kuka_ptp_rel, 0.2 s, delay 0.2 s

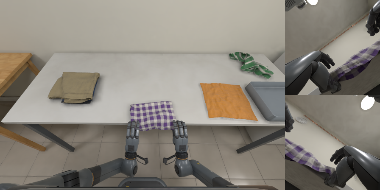R joints -4 27 -45 55 -134 -91 167, 423 -183 807, 100 6 -4, 4 0 100, 50, tips 17 13 124, 26 79 125, 6 80 125, -15 79 121. L joints 10 11 -69 39 -119 -99 154, 425 35 798, 100 -7 -3, -3 2 -100, 56, tips 17 -10 124, 27 -83 125, 6 -84 125, -16 -81 121. Torso joints 715. Base. Head 0 52. Camera 126 0 1464, 62 0 -78, 0 -100 0

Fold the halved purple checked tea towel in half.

R: PTP_REL {A1 -0.19, A2 0.14, A3 -0.07, A4 0.41, A5 0.02, A6 0.06, A7 -0.19}
R: GRIP(40.0)
R: SET_thumb({thumb_x 0.0, thumb_y 4.2, thumb_z -0.5})
R: SET_index({index_x 0.0, index_y -3.1, index_z -0.5})
R: SET_middle({middle_x 0.0, middle_y -2.5, middle_z -0.5})
R: SET_ring({ring_x 0.0, ring_y -1.7, ring_z 0.2})
L: PTP_REL {A1 -0.32, A2 0.53, A3 -0.20, A4 1.15, A5 -0.03, A6 0.10, A7 -0.58}
L: GRIP(46.3)
L: SET_thumb({thumb_x 0.0, thumb_y -5.3, thumb_z -0.3})
L: SET_index({index_x -0.2, index_y 3.7, index_z 0.0})
L: SET_middle({middle_x 0.0, middle_y 2.3, middle_z 0.0})
L: SET_ring({ring_x 0.0, ring_y 2.4, ring_z 0.0})
